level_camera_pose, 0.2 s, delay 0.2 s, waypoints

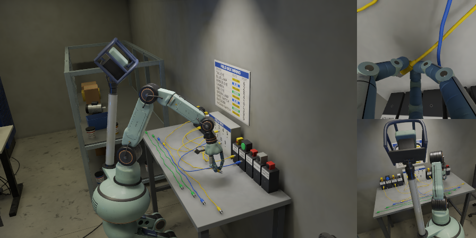R 154 858 1414, 17 97 -18, 57 5 82, 5, tips 0 -22 145, 3 0 146, -6 2 148. Base. Camera 937, -3 37 93, 100 7 0
R539715604517597482557505582005t500500500i500500500m500500500 B500500500

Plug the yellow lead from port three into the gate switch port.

R542712602522597487531505595023t500522489i471485475m533483472 B499500500
